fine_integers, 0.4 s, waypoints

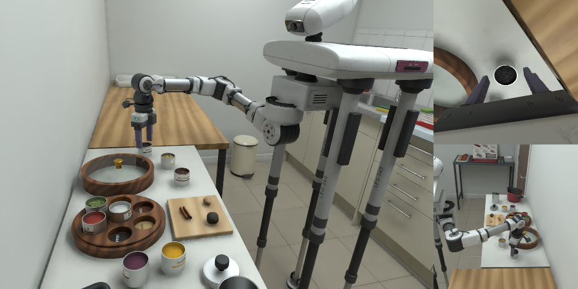R 678 -248 59, 0 0 -100, -58 -81 0, 74. Base. Camera 827 805 485, -37 -85 -38, -93 37 7
67832,-24760,5916,-29894,9550,85,7363,0,0,0

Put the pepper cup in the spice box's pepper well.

67823,-24683,3989,-29887,9540,-35,6612,-18,-16,0
